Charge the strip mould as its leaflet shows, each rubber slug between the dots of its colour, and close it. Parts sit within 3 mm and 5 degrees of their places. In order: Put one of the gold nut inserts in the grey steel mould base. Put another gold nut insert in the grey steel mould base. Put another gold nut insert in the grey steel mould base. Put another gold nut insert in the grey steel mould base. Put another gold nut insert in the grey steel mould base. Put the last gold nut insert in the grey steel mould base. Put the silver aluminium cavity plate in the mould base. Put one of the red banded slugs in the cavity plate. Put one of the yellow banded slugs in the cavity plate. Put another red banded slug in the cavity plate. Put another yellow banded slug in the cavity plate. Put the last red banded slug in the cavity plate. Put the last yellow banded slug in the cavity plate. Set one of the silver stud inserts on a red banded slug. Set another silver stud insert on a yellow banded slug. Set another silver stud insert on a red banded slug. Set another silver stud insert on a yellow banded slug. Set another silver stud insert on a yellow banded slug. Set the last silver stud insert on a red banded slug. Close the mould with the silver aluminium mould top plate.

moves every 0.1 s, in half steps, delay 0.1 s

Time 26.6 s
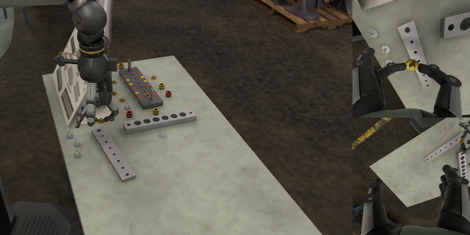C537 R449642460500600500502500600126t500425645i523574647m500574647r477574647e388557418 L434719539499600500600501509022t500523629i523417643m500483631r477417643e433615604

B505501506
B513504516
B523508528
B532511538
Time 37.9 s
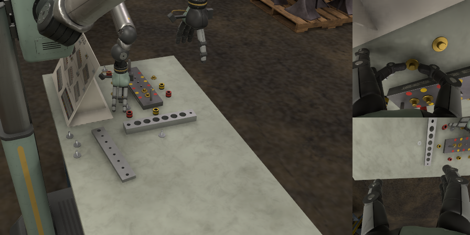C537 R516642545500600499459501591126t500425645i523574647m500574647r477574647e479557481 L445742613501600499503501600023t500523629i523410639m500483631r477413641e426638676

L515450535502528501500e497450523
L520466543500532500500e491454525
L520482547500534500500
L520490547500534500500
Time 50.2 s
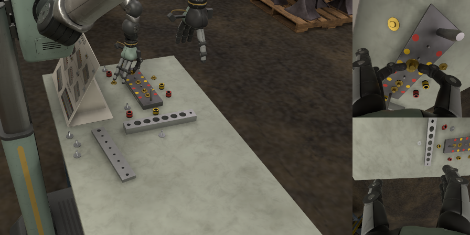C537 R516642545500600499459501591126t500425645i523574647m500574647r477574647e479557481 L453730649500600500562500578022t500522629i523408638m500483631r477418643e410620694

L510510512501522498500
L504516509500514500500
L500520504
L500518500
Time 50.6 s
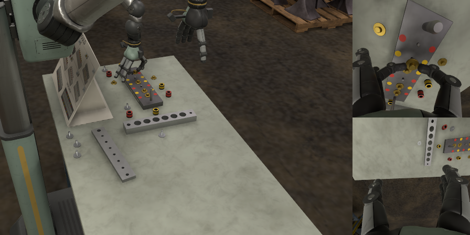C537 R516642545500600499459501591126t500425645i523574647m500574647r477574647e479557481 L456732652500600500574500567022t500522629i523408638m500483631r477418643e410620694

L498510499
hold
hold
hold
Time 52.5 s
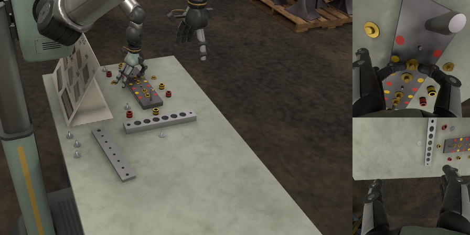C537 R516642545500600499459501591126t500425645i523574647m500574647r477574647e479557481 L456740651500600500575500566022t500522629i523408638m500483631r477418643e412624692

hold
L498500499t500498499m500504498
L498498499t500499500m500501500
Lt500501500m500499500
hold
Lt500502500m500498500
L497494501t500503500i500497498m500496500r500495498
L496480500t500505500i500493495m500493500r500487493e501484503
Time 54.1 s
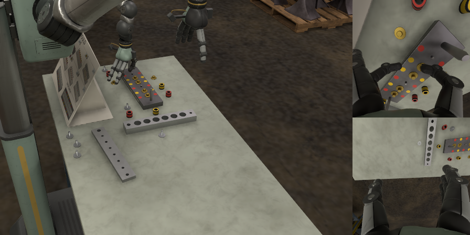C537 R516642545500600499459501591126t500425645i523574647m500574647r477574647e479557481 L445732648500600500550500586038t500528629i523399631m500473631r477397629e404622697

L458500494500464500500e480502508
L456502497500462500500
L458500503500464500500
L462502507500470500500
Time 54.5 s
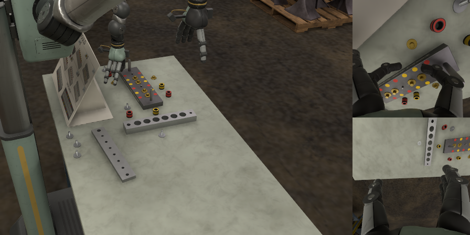C537 R516642545500600499459501591126t500425645i523574647m500574647r477574647e479557481 L437732647501600500524500597038t500528629i523398629m500473631r477397629e399623699

L472504510500476500500
L482510509500484500500
L492512507500490500500
L499512502
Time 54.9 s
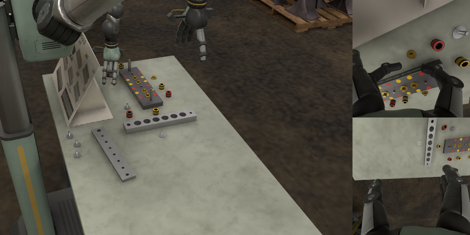C537 R515642545500600499459501591126t500425645i523574647m500574647r477574647e479557481 L430733649501600500505500600038t500528629i523398629m500473631r477398629e393624701

L503510499500498500500
L501506498
hold
hold
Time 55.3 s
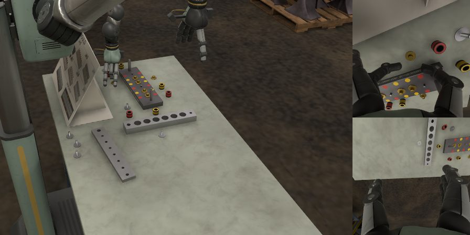C537 R516642545500600499459501591126t500425645i523574647m500574647r477574647e479557481 L431736650500600500502500600038t500528629i523398629m500473631r477398629e393625700

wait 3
L499500497
hold
hold
L498498499
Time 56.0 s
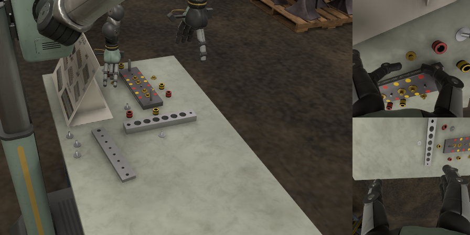C537 R516642545500600499459501591126t500425645i523574647m500574647r477574647e479557481 L431736649500600500503500600038t500528629i523398629m500473631r477398629e393626700

hold
L498508499
L496528498
L497540496
L498538499
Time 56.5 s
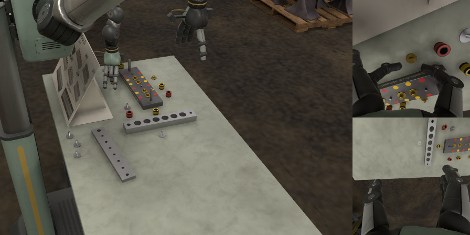C537 R516642545500600499459501591126t500425645i523574647m500574647r477574647e479557481 L431740649500600500503500600038t500528629i523398629m500473631r477398629e394627700

L498530499500500500500
L498520499
L498510499
hold
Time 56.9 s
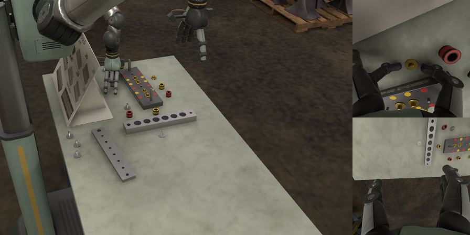C537 R516642545500600499459501591126t500425645i523574647m500574647r477574647e479557481 L431746649500600500503500600038t500528629i523398629m500473631r477398629e395631699

hold
L496500500t500498500m500501500
L494500499t500495500m500505500
Lt500491500m500508500
Lt500489500m500511500
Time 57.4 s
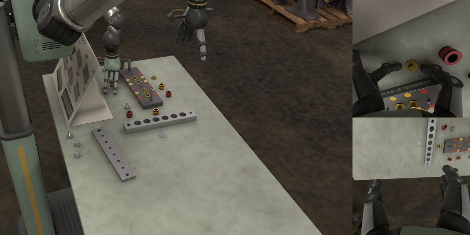C537 R516642545500600499459501591126t500425645i523574647m500574647r477574647e479557481 L430746649500600500503500600034t500527629i523398629m500475630r477398629e394631699

Lt500491500m500510500
Lt500501500m500501500
Lt500502498i500502502m500504497r500502502
Lt500501497i500506505m500505496r500506505
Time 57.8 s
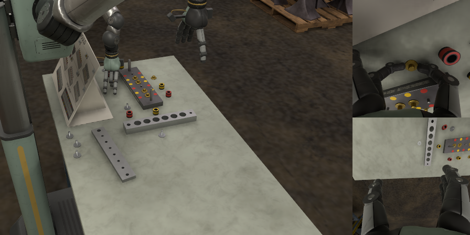C537 R515642545500600499459501591126t500425645i523574647m500574647r477574647e479557481 L430746649500600500502500600023t500521630i523398629m500481632r477398629e394631699

Lm500504498
Lt500497499i500506505m500505499r500506505
Li500506505m500504500r500506505
L499500502502500501500t500496499i500506505r500506505
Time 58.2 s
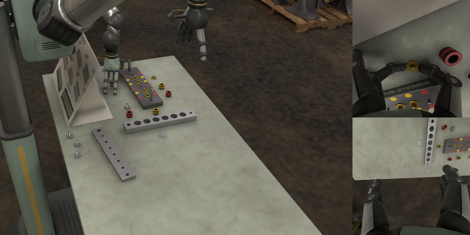C537 R516642545500600499459501591126t500425645i523574647m500574647r477574647e479557481 L430746649500600499503501600023t500523628i523401632m500483629r477401632e394631699

L499500502i500506505m500505499r500506505
Li500506505r500506505
L497500501t500496499
L497492501e510492498
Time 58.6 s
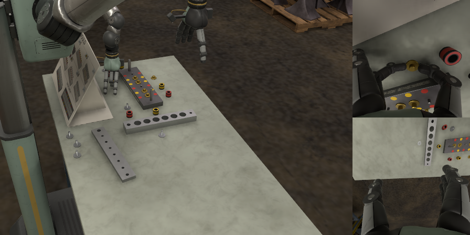C537 R516642545500600499459501591126t500425645i523574647m500574647r477574647e479557481 L430746649500600499503501600022t500523629i523403634m500483631r477403634e394631699

L499480502
L505460498503504499500
L511444497502510501500
L526442493500520500500
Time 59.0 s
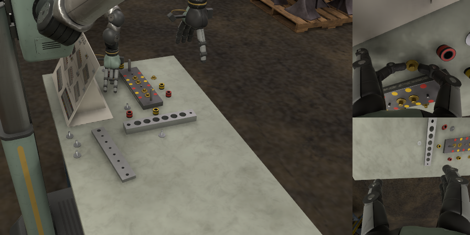C537 R516642545500600499459501591126t500425645i523574647m500574647r477574647e479557481 L431741649500600500504500600022t500522629i523408638m500483631r477409639e395628699

L541450490500532500500
L549466492502538501500
L548482499502538501500
L541490508500536500500e527484492
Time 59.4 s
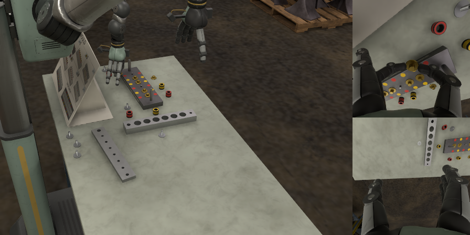C537 R515642545500600499459501591126t500425645i523574647m500574647r477574647e479557481 L439731647500600500525500597022t500522629i523408638m500483631r477410639e400623698

L534492518500536500500m500506497e518482496
L527494530501538498500e508486498
L522496539501538498500e499486502
L519498544500536500500
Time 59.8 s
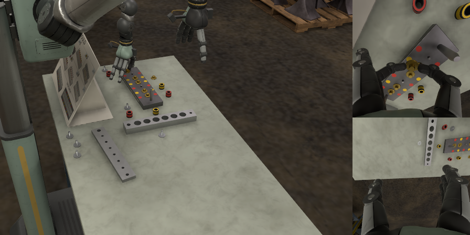C537 R516642545500600499459501591126t500425645i523574647m500574647r477574647e479557481 L446730650499600500548500588022t500522629i523408638m500483631r477410639e404620697

L517504541500532500500
L511512531500524500500
L505520521500516500500
L502522510
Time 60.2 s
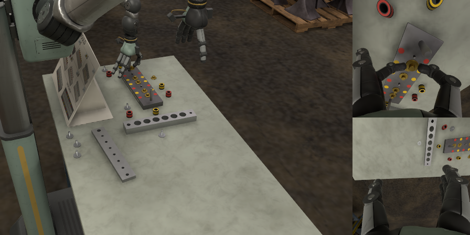C537 R516642545500600499459501591126t500425645i523574647m500574647r477574647e479557481 L451730659500600500569500573022t500522629i523408638m500483631r477410639e403618698

L499520502501502498500
hold
L498502499
hold
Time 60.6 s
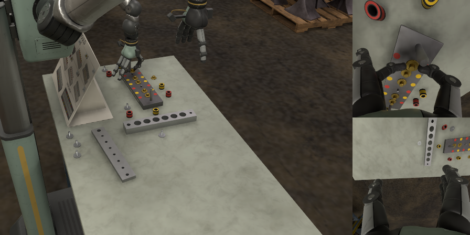C537 R516642545500600499459501591126t500425645i523574647m500574647r477574647e479557481 L451735661500600500572500569022t500522629i523408638m500483631r477410639e404620697

hold
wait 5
L497504496
L496510495
L496510498
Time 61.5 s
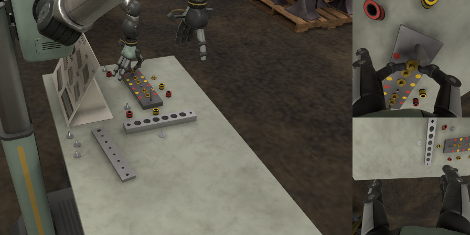C537 R516642545500600499459501591126t500425645i523574647m500574647r477574647e479557481 L451735661500600500572500569022t500522629i523408638m500483631r477410639e404620697

L498510499
L498510499
L496508498
L498508499
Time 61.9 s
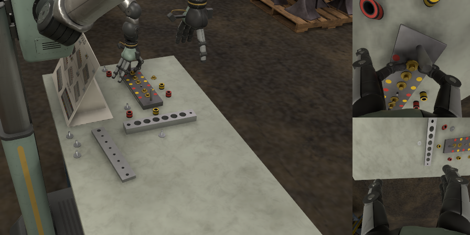C537 R516642545500600499459501591126t500425645i523574647m500574647r477574647e479557481 L451738661500600500572500569022t500522629i523408638m500483631r477410639e404622697

L498508499
L498504499
hold
hold
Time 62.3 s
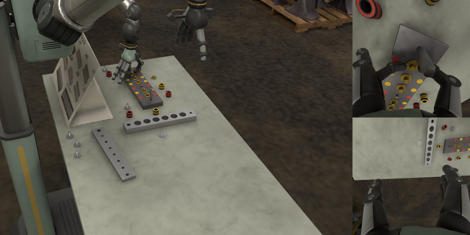C537 R516642545500600499459501591126t500425645i523574647m500574647r477574647e479557481 L451740661500600500572500569022t500523629i523408638m500483631r477410639e404623696

Lt500498499m500503498r500499500
L498498499t500499500m500501500
Lt500501500m500499500
Lr500500501
Lt500502500m500498500r500502502
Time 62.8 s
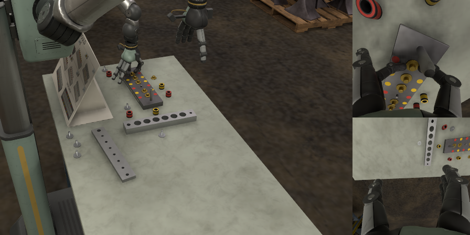C537 R516642545500600499459501591126t500425645i523574647m500574647r477574647e479557481 L451740661500600500572500569022t500523629i523408638m500483630r477410639e404623696

L498494499t500504500i500496497m500495500r500496497
L500480500500502500500t500506500i500494495m500492500r500493495
L502464501500506500500m500493500r500490492
L509458505500518500500t500502500i500496497r500492494
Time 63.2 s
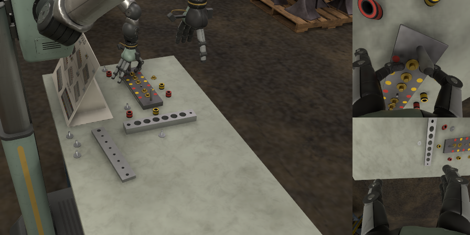C537 R516642545500600499459501591126t500425645i523574647m500574647r477574647e479557481 L451738661500600500573500569030t500526629i523406636m500478631r477407637e404622697

L514460508500528500500i500495496r500494495
L519464510500534500500i500496497
L520468513500538500500i500496496
L521472511500538500500i500496496r500499499e514472496
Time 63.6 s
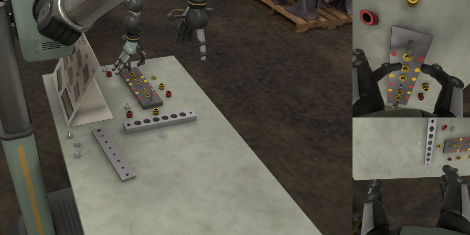C537 R516642545500600499459501591126t500425645i523574647m500574647r477574647e479557481 L454730662500600500584500554037t500528629i523402633m500474631r477399630e404617697

L521472511500536500500
L521474511500536500500i500498498
L518476512500536500500
L517480511500538500500r500498498
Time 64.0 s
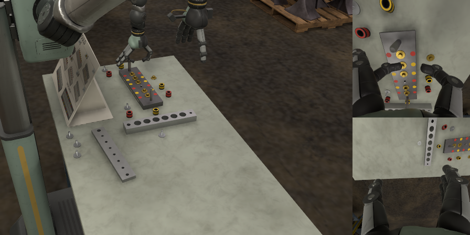C537 R516642545500600499459501591126t500425645i523574647m500574647r477574647e479557481 L460724665500600500596500528037t500528629i523402633m500474631r477399631e406611697

L519482510500538500500i500498498
L520484509500538500500
L521488507500536500500i500496497
L518492505500536500500
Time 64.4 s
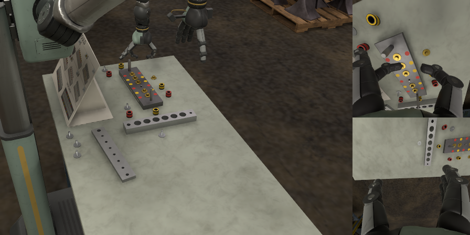C537 R516642545500600499459501591126t500425645i523574647m500574647r477574647e479557481 L464720668500600500600500499037t500528629i523405635m500474631r477399631e408608696

L518494505500536500500i500495496
L517498502500536500500i500496496
L518504500501538498500i500496497
L517508498501538498500i500496497e528498481
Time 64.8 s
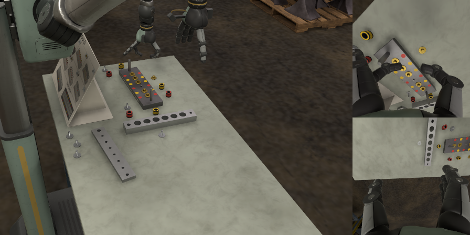C537 R516642545500600499459501591126t500425645i523574647m500574647r477574647e479557481 L468719669500600500597500475037t500528629i523401632m500474631r477399631e412607694

L517512498500536500500e531494480
L518516496500536500500i500499499e527504483
L516520495500536500500i500499499e525514484
L515524492500536500500e528512481
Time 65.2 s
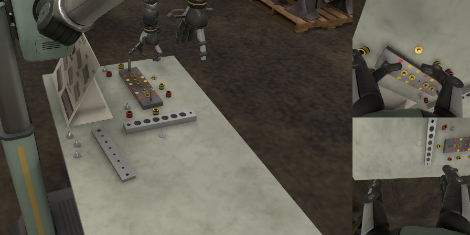C537 R516642545500600499459501591126t500425645i523574647m500574647r477574647e479557481 L473722668500600500584500446037t500528629i523398630m500474631r477399631e417606690

Re504494505 L515524492501536498500e525518484
L515526492501536498500e521528486
L514528491500536500500e520530483
L512522490500530500500e518518483
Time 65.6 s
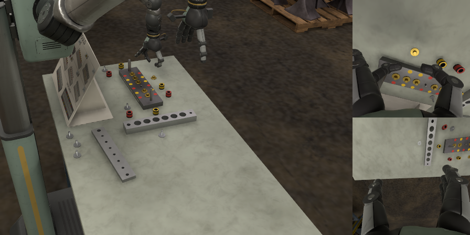C537 R516642545500600499459501591126t500425645i523574647m500574647r477574647e479557481 L477728667499600500566500425037t500528629i523399630m500474631r477399631e422610687

L508520493500524500500e518510483
L503518495501516498500
L498516495501510498500
L493514496500506500500
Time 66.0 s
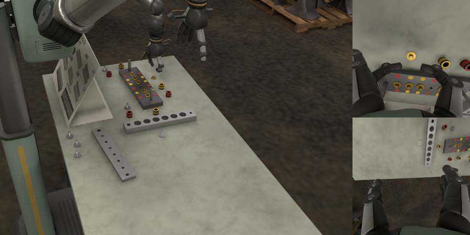C537 R516642545500600499459501591126t500425645i523574647m500574647r477574647e479558481 L479733665500600500550500414037t500528629i523399630m500474631r477399631e425613684

L495510497
L496506498
hold
hold
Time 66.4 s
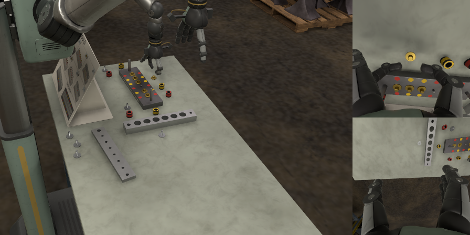C537 R516642545500600499459501591126t500425645i523574647m500574647r477574647e479557481 L479736665499600500548500412037t500528629i523399630m500474631r477399631e426615684

hold
L495516504e496524500
L494536508e494542499
L494542506499500497500e500540496
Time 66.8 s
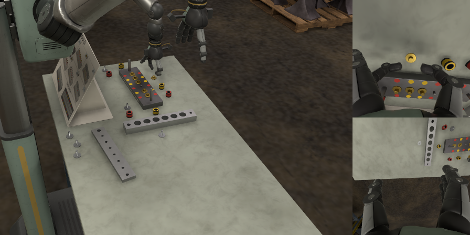C537 R516642545500600499459501591126t500425645i523574647m500574647r477574647e479557481 L478738665499600500548500412037t500528629i523399630m500474631r477399631e425616684

L497536501e504530493
L498522499
L496514498
hold
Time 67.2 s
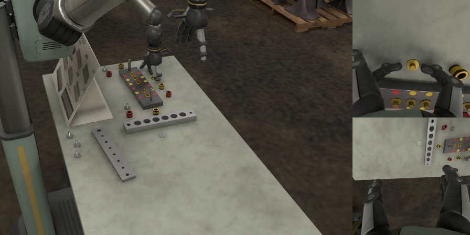C537 R516642545500600499459501591126t500425645i523574647m500574647r477574647e479557481 L478746666500600500548499412037t500528629i523399630m500474631r477399631e425623683

hold
Lr500498498
hold
Lt500498500i500499499m500502500
Lt500494500m500505500
Lt500491500m500508500
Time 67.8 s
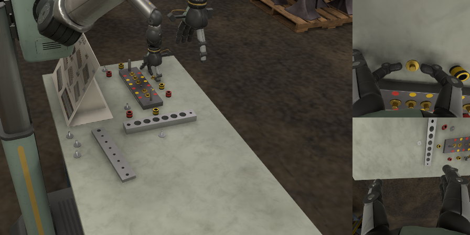C537 R516642545500600499459501591126t500425645i523574647m500574647r477574647e479557481 L478746666501600500548500412035t500527629i523399631m500475630r477399631e425623683

Lt500489500m500510500
Lt500491500m500507500
Lt500503499m500501499
Lt500502497i500500499m500505497r500500499
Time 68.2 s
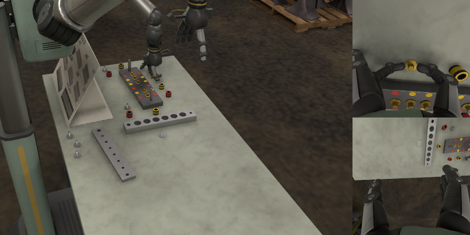C537 R516642545500600499459501591126t500425645i523574647m500574647r477574647e479557481 L478746666501600500548499412022t500520631i523399631m500480632r477399631e425623683

Lt500501497i500503503m500506496r500503503
Lt500498498i500505504m500506498r500505504
Li500506504r500506505
Lt500496498i500506505r500506505
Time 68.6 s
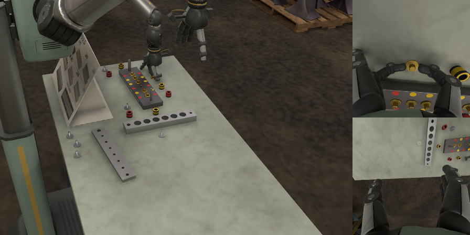C537 R516642545500600499459501591126t500425645i523574647m500574647r477574647e479557481 L478746666500600500548500412023t500523629i523402633m500483630r477401633e425623683

Li500506505r500506505
Li500506505
L498500499
L498492499
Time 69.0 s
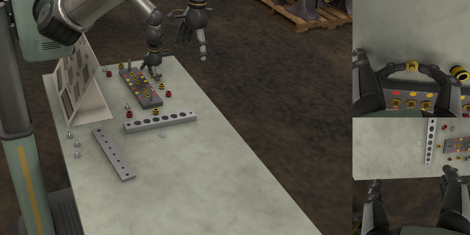C537 R516642545500600499459501591126t500425645i523574647m500574647r477574647e479557481 L478746666500600501548501412023t500523629i523404635m500483630r477403634e425623683

L496480498
L497462496498498499500
L501446494500492500500
L505442482500480500500
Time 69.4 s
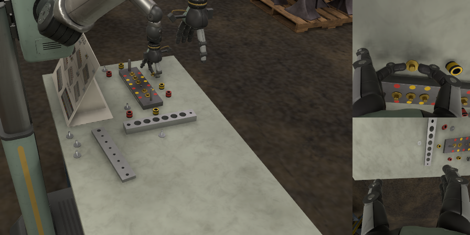C537 R516642545500600499459501591126t500425645i523574647m500574647r477574647e479557481 L478740666501600500549500413023t500523629i523408638m500482630r477407638e424620684

L508446472500470500500
L506462467500464500500
L504478466499464502500
L497490467499464502500
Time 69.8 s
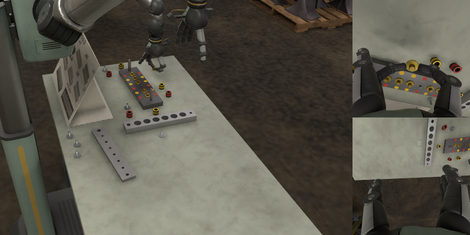C537 R516642545500600499459501591126t500425645i523574647m500574647r477574647e479557481 L480730660501600501568500427023t500523629i523409638m500482631r477408638e424616685

L492492468498464499500
L485494469500464500500
L483496468500464500500
L480498469500464500500
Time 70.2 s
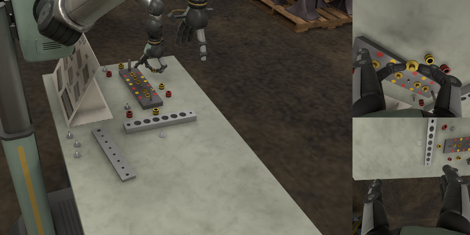C537 R516642545500600499459501591126t500425645i523574647m500574647r477574647e479557481 L478729654500600500584500445023t500523629i523409638m500482631r477408638e424617685

L477498470500464500500
L477498470500464500500
L476500469500464500500
L474500468500464500500
